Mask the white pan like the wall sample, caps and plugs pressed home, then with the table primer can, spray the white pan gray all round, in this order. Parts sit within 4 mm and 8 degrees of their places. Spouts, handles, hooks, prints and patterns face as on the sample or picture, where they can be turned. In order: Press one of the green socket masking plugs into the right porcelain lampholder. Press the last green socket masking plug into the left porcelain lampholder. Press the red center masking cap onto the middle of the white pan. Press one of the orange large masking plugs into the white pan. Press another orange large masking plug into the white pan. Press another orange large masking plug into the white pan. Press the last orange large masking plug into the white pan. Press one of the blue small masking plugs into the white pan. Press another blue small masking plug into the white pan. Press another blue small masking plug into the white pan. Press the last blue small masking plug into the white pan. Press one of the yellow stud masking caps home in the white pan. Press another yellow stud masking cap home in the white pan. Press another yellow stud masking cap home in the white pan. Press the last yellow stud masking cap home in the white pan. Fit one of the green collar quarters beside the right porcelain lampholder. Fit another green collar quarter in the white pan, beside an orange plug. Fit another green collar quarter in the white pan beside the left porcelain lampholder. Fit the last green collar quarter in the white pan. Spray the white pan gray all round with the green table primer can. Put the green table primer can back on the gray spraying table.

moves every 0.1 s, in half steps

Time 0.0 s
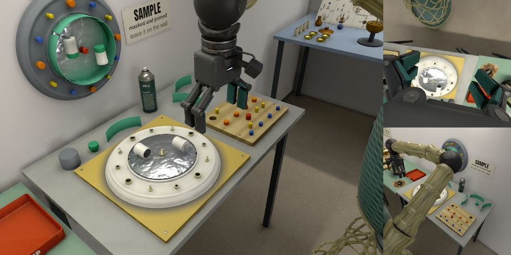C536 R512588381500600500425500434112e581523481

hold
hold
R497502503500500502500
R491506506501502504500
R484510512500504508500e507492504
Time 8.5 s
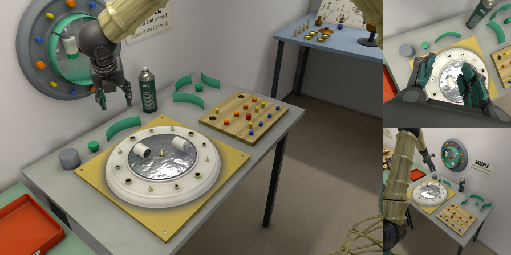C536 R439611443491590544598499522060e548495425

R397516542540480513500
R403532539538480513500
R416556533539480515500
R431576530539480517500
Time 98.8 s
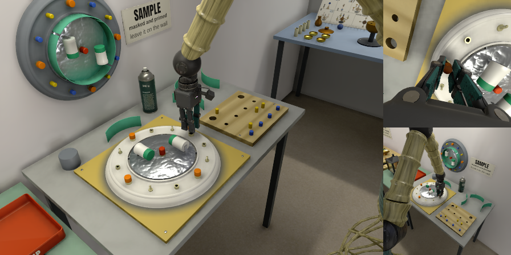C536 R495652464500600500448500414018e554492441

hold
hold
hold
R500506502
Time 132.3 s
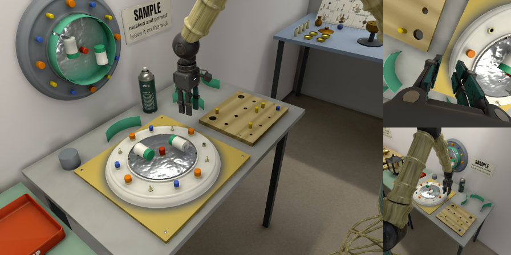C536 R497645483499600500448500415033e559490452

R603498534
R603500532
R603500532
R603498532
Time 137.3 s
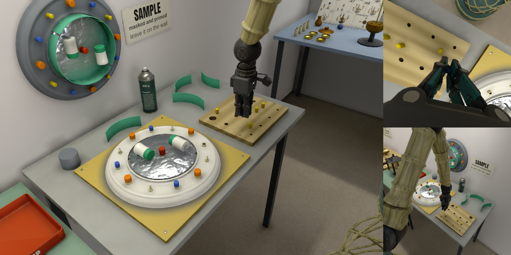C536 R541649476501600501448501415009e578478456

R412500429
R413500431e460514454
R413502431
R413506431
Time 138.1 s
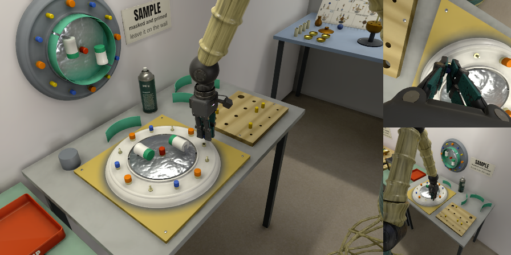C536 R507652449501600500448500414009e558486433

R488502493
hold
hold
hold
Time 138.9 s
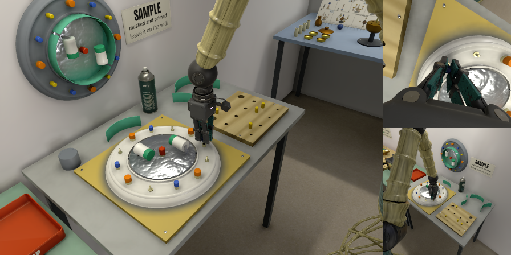C536 R507654449500600500448500414009e556488433

R500518500
R500516500
R500516500
R500520500
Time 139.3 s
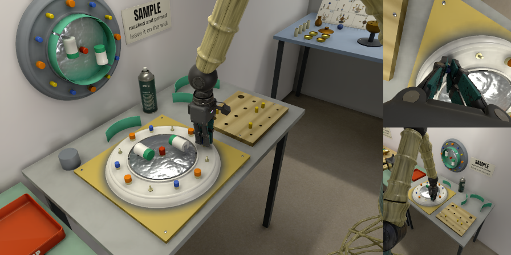C536 R507657449500600500448500414009e554490434

R500522500
hold
hold
R500512500
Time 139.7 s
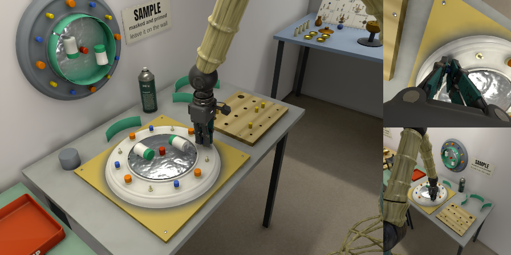C536 R507657449500600500448500414009e554490434

R500504500500500500521
R500502500
hold
hold
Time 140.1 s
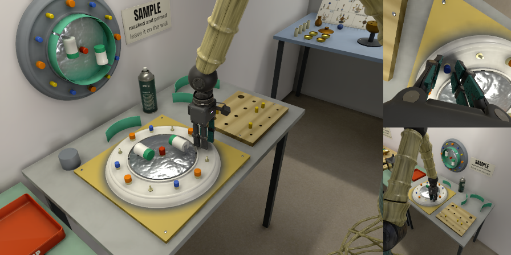C536 R507657449500600500448500414030e554490434

hold
hold
hold
R500478500
R501458504
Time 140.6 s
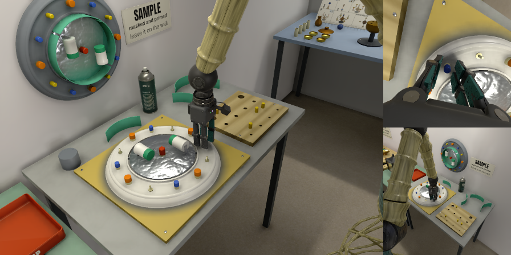C536 R507657449500600500448500414030e555489434

R510452532
R518460565
R523472591
R525482601
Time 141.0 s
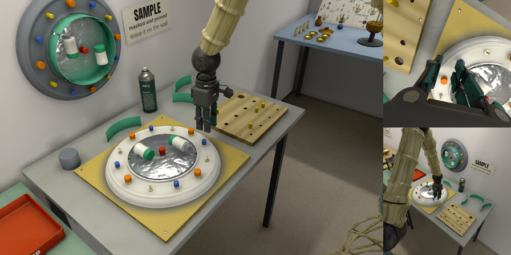C536 R510647462500600500448500415030e563483441

R528490602
R528496602
R526504603
R526510603
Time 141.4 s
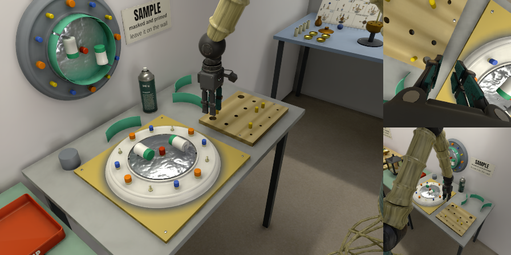C536 R516646484500600499448499414030e570484457

R527522600
R526534595
R521544577
R515546558
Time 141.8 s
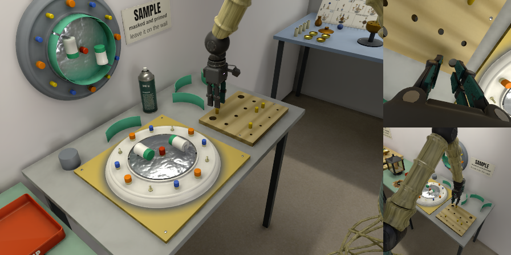C536 R521653505500600499448500415030e572491472

R507530529
hold
hold
hold
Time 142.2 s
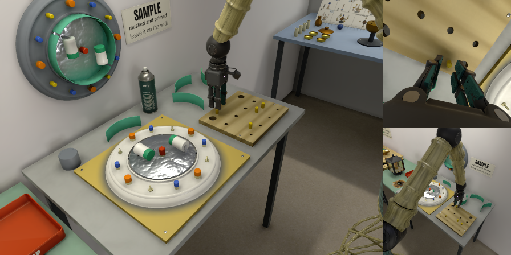C536 R522657509500600500448500414030e571494476

hold
hold
R499516494
R496532491
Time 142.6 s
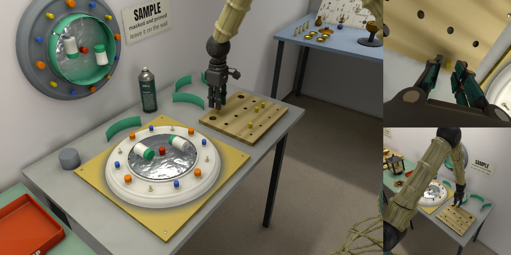C536 R522658508500600500448500415030e570495476

R496534493
R498522499
R502508500
hold
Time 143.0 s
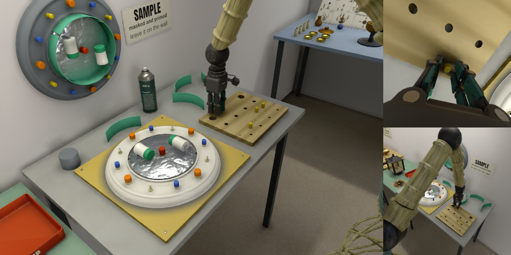C536 R522663508500600500448500415030e567498477

hold
R500500498500500500470
hold
hold
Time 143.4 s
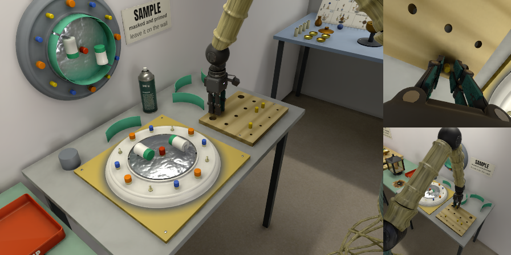C536 R522663507500600500448500414014e567498477

hold
hold
hold
R500484500
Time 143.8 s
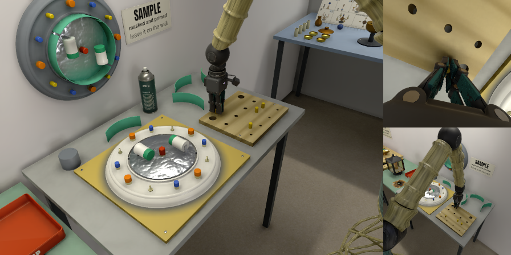C536 R522663507500600500448500414006e567498477

R500464498
R494438485
R486420470
R477414456
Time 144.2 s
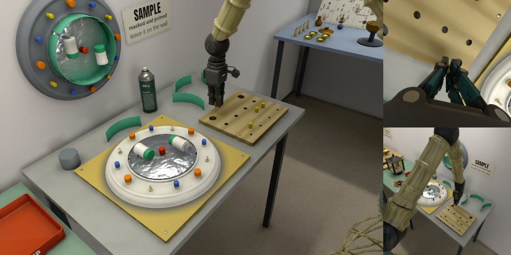C536 R521651505500600500448500415006e572490471

R469418442
R461434427
R456452416
R452472409
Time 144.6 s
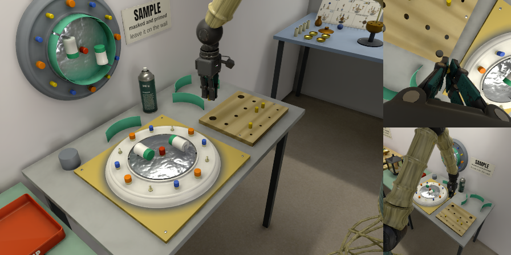C536 R512637489500600500448500415006e573481456

R451486405
R449496403
R449500403
R451500403
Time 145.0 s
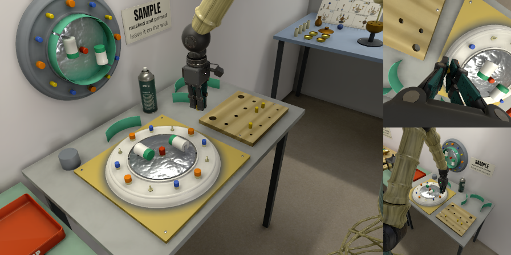C536 R503635471500600500448500414006e567480440

R451498403
R449498403
R449500403
R449502403
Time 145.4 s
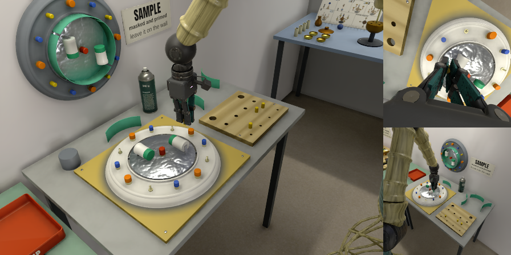C536 R491635447500600500448500415006e561482426

R449500403500500500500
R449500403
R449500403
R449506403
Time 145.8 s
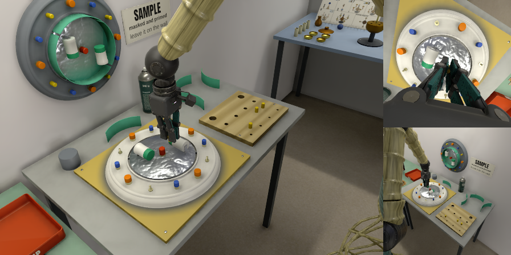C536 R479635426501600501448501415006e556486411

R451518405
R453534411
R457548418
R466558436
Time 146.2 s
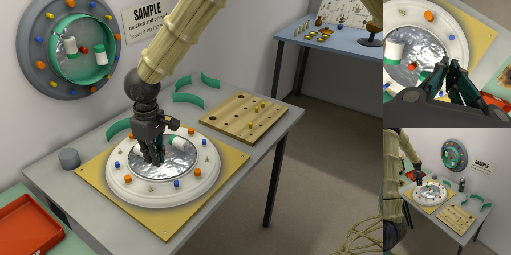C536 R469642406501600500448501415006e549495398

R476558454
R488536478
R499512494
hold
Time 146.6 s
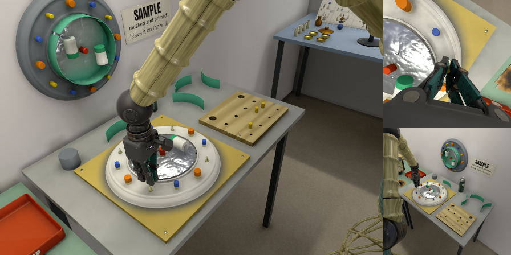C536 R466650400500600500448500415006e544501395

hold
R500508498
R501516496
R503520495
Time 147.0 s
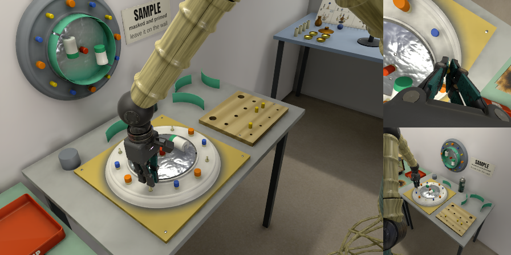C536 R466652400500600500448500414006e543502395

R501518498
R500512500
hold
hold
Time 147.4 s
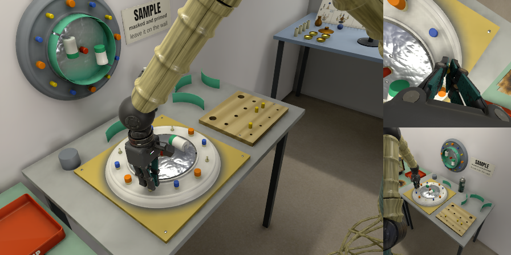C536 R466654399500600500448500415006e542504395

hold
R500504500
R500512500
R500516500
R500518500
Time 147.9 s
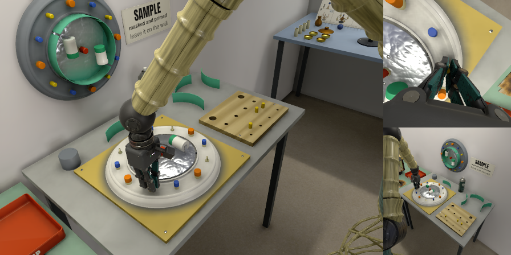C536 R466657399500600500448500414006e541505395

R500516500
R500522500
hold
R500522500
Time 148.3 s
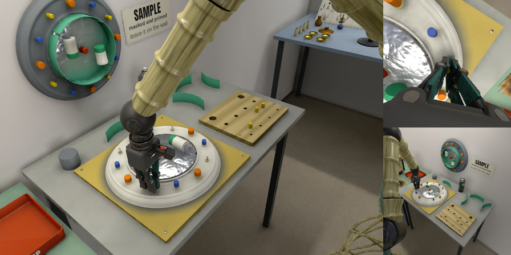C536 R466657399500600500448500415006e541505395

hold
hold
R500512500
R500504500500500500521
hold
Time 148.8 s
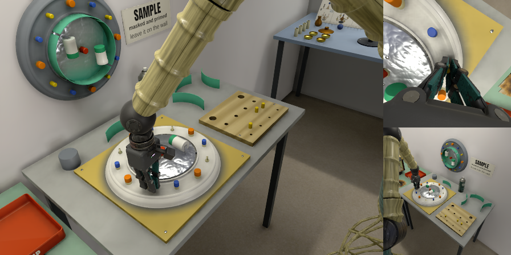C536 R466657399500600500448500414011e541505395

R500502500
hold
hold
hold
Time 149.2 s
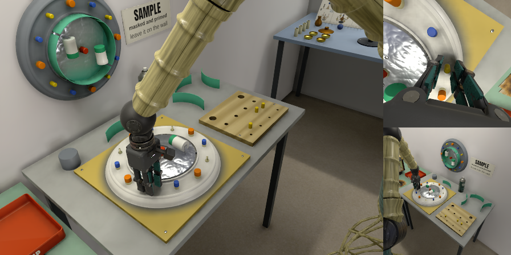C536 R466657399500600500448500414027e541505395

R500478498
R502456501
R519434518
R540430537500500500505
